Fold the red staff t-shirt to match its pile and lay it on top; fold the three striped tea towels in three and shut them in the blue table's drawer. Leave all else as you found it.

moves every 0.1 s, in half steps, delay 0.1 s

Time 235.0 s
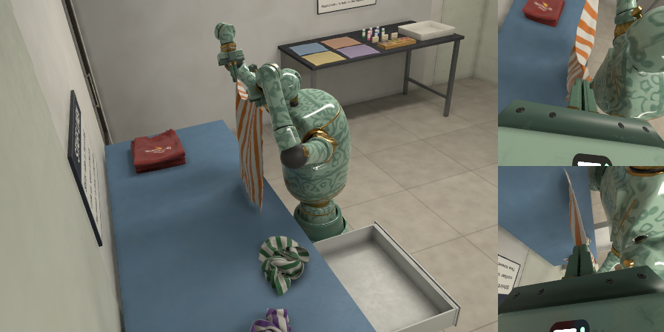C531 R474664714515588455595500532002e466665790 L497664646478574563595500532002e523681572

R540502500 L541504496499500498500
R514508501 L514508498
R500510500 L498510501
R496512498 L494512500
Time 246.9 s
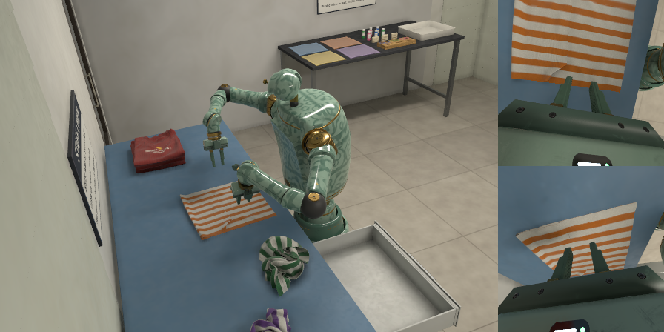C531 R442762705506594468595505532033e450707793 L472762628483590539594504533033e537727562

R517490504
R503498500500500497500
R500500500
hold
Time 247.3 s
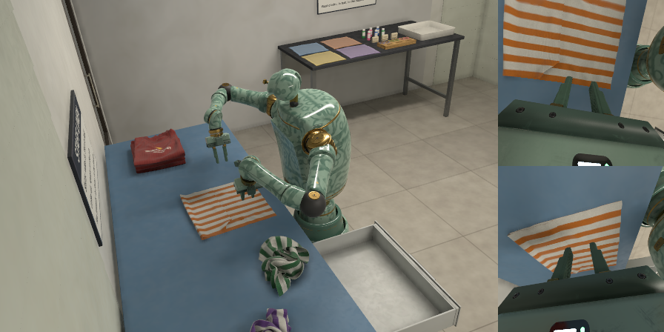C531 R446760706511594467595501533033e451706795 L475760629486591539595500533033e537725562

hold
hold
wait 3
R524526506489500496497 L521524511510500502497
R547552512476500491500 L540550524519500507500
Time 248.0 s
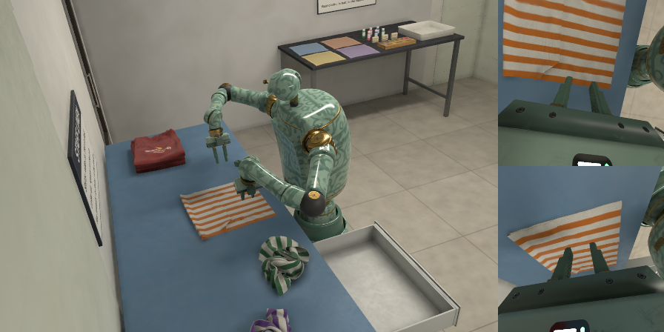C531 R446760706511594467595501533033e451706795 L475760629486591540595500532033e537725562

R561564518470500489500 L552562532524500509500
R561562518470500489500 L550560530524498509500
R560564517470500489500 L549560529522500507500
R556562515472500490500 L548558527522500507500
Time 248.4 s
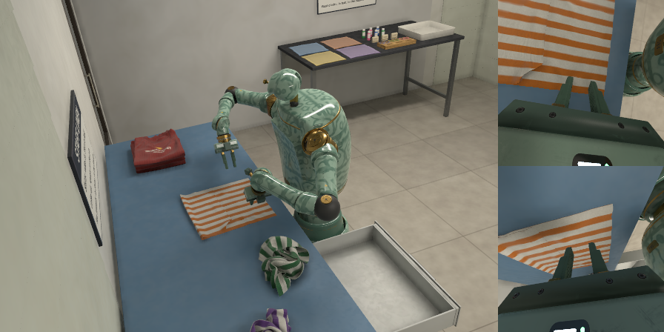C531 R457772709517585450595501532030e461716806 L484772635482583553594500533030e551730561

R547552514482498492500 L544548523515500505500
R535542512 L537540515
R530538511500500500500 L533536511
R526534509 L529534509
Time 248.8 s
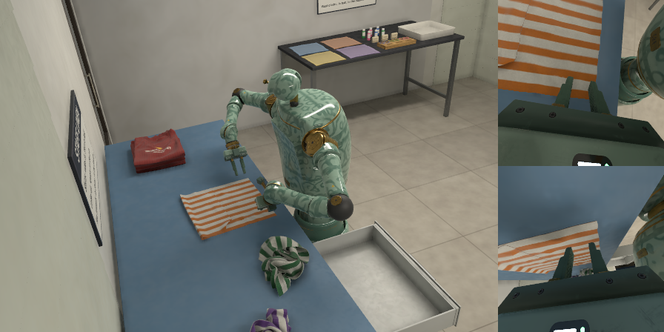C531 R467783712521576439594500533030e468721813 L493783639479576561595500533030e561731561

R518520505 L519520507
R505506503
hold
hold
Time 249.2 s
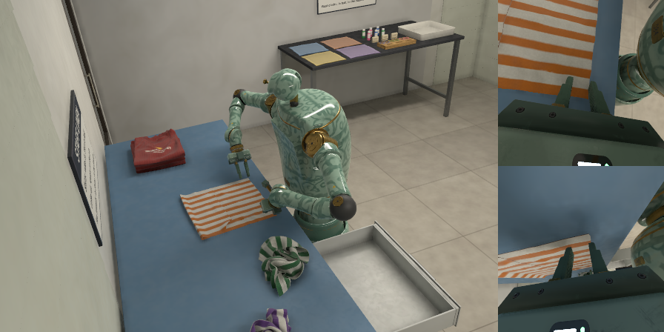C531 R470788713521577439595500532030e469722813 L497788641479576561595500533030e563731561

hold
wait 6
R502502499 L500504500
R500510497 L498510501
R499518498 L498516501
